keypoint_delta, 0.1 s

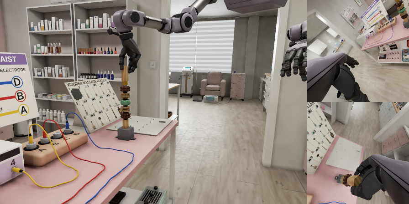R -132 36 1055, -23 93 -29, 59 37 72, 28, tips 15 25 124, 22 68 125, 5 68 125, -12 42 56, -28 39 51. L 494 43 770, -6 97 -24, 86 17 47, 96, tips 15 12 123, 26 -105 124, 5 -106 125, -16 -106 122, -40 -102 103. Base. Camera 1141, 0 18 98, 100 -1 0

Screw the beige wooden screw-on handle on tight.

R499498501498498495502502501t500499500i500501500m500501500r500500500l500500500 L500500500 B500500500
